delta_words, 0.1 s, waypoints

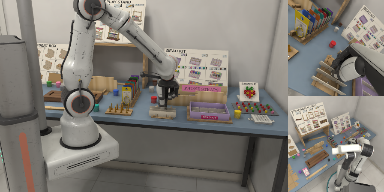R 105 506 1255, 0 100 1, 15 -1 99, 0, tips 21 55 177, 34 76 178, 10 76 178, -14 57 94, -30 55 85. Base. Camera 543, 0 34 94, 100 -1 0

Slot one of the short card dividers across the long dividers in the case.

R right 9 up 44 near 2 cw 6t501507497i500500500m499498498r500500495l501501495 B501500500
